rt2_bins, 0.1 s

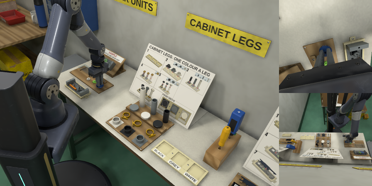R 412 -144 42, 0 0 -100, -81 59 0, 11. Base. Camera -692 -472 877, 78 7 -62, 12 -99 4

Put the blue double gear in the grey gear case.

0 128 128 137 128 128 128 255 128 128 128
